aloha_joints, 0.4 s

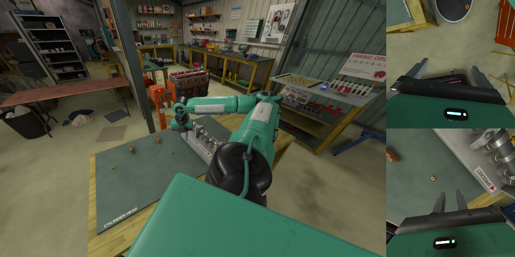R joints 98 102 -105 119 -95 85 84, 366 -554 166, 0 0 -100, -91 -40 0, 27. L joints 159 56 -116 111 -43 109 -91, 378 296 574, -1 0 -100, -57 82 1, 110. Torso joints 727. Base. Head -66 38. Camera 89 -79 670, 32 -71 -62, -91 -41 0
[2.782, 0.969, -2.016, 1.929, -0.753, 1.904, -1.592, 1.00, 1.713, 1.781, -1.835, 2.081, -1.662, 1.476, 1.464, 0.24, 0.727, 0.000, 0.000, 0.000, -1.144, 0.668]

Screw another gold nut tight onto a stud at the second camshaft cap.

[2.783, 0.969, -2.016, 1.930, -0.753, 1.905, -1.592, 1.00, 1.653, 1.643, -1.880, 1.977, -1.668, 1.364, 1.188, 0.24, 0.727, 0.000, 0.000, 0.000, -1.142, 0.668]
